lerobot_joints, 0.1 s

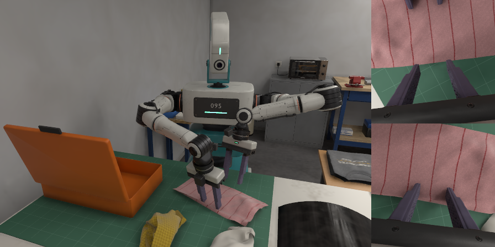R joints 96 5 -102 61 -64 85 -98, 485 18 18, -23 12 -97, 48 88 0, 54. L joints 115 37 -109 135 -92 68 69, 352 92 43, 22 -12 -97, -47 -88 0, 56. Torso joints 404. Base. Camera 1317 96 629, -92 -19 -34, -19 98 -1
{"right_j1.pos": 96.2, "right_j2.pos": 4.8, "right_j3.pos": -101.9, "right_j4.pos": 61.5, "right_j5.pos": -63.9, "right_j6.pos": 84.9, "right_j7.pos": -97.6, "right_grip.pos": 42, "left_j1.pos": 114.8, "left_j2.pos": 37.1, "left_j3.pos": -109.2, "left_j4.pos": 134.6, "left_j5.pos": -92.5, "left_j6.pos": 68.0, "left_j7.pos": 69.0, "left_grip.pos": 44, "t1.pos": 403.8, "forward.pos": 0.0, "left.pos": 0.0, "turn_left.pos": 0.0}

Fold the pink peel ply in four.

{"right_j1.pos": 96.2, "right_j2.pos": 4.8, "right_j3.pos": -101.9, "right_j4.pos": 61.4, "right_j5.pos": -63.9, "right_j6.pos": 85.0, "right_j7.pos": -97.6, "right_grip.pos": 42, "left_j1.pos": 114.8, "left_j2.pos": 37.1, "left_j3.pos": -109.2, "left_j4.pos": 134.6, "left_j5.pos": -92.4, "left_j6.pos": 68.0, "left_j7.pos": 68.9, "left_grip.pos": 44, "t1.pos": 403.7, "forward.pos": 0.0, "left.pos": -0.1, "turn_left.pos": 0.0}
